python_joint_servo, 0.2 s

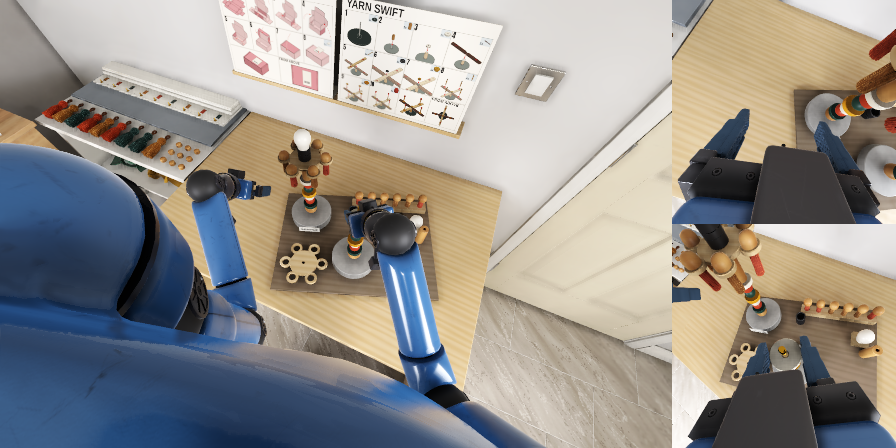R joints -42 12 114 0 -80 0, 485 152 274, 52 48 -71, 67 -74 0, 45. L joints 44 3 115 20 -83 -29, 476 487 213, 63 13 -77, 19 -98 0, 94. Torso joints 743. Base. Camera 92 29 874, 48 23 -85, 43 -90 0
right.servo_j([-0.738, 0.201, 1.985, -0.001, -1.400, 0.000])
right.gripper.move(0.045)
left.servo_j([0.761, 0.053, 2.011, 0.353, -1.457, -0.499])
left.gripper.move(0.094)
torso.move(0.743)
base.move(0.000, 0.000, 0.000)

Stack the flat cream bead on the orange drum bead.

right.servo_j([-0.738, 0.158, 1.920, -0.001, -1.289, 0.001])
right.gripper.move(0.035)
